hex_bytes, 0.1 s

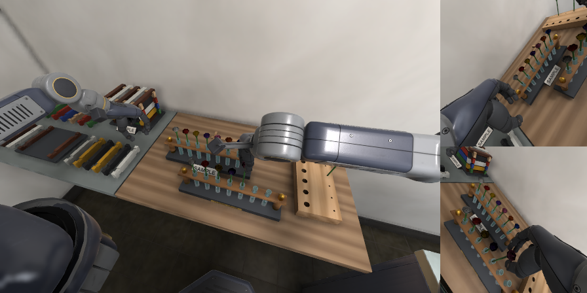R 76 397 305, 2 100 -1, -7 1 100, 22, tips 15 27 124, 24 62 126, 6 64 125, -10 40 65, -22 39 58. L -279 400 433, 0 100 0, -66 0 -76, 32, tips 14 -23 124, 24 -70 125, 6 -70 125, -10 -40 66, -22 -39 59. Base. Camera 628, 0 73 68, 100 0 0

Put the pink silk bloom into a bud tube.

80280D89C80C803801EDD800800800800800800800800800800800800800800800800800800800800800AB4800800800800800800800800800800800800800800800800800800
